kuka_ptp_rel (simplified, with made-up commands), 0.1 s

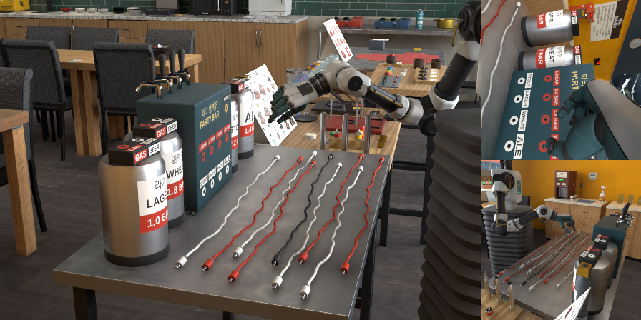R joints 4 30 120 27 -54 -41, 528 -329 219, 62 -34 -71, 66 72 23, 19, tips 15 22 124, 16 69 125, 6 43 74, -10 40 67, -21 39 60. Torso joints 360. Base. Camera 780 1360 630, -8 -95 -30, -100 9 0

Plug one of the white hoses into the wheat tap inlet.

PTP_REL {A1 0.22, A2 0.77, A3 -2.10, A4 -4.64, A5 -0.41, A6 4.19}
GRIP(13.1)
SET_thumb({thumb_x -0.1, thumb_y -2.6, thumb_z 0.0})
SET_index({index_x -1.0, index_y -2.0, index_z 0.1})
